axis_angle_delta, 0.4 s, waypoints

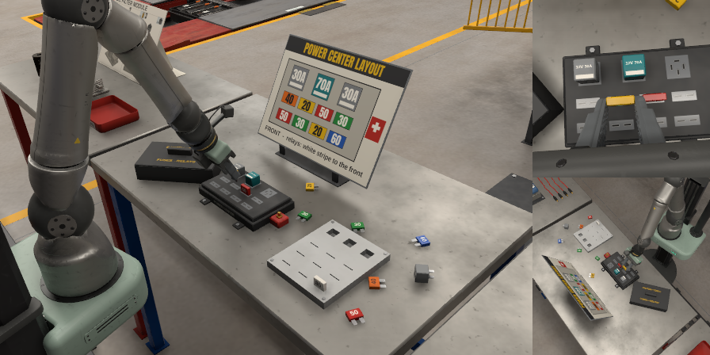R 461 -49 86, 47 -11 -88, -22 -98 1, 28. Base. Camera -341 -796 767, 66 52 -54, 59 -80 -5

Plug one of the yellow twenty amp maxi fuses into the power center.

position: 0.2 0.2 -1.1; rotation: 0.04 -1.00 0.00 1.4; gripper: 0.1
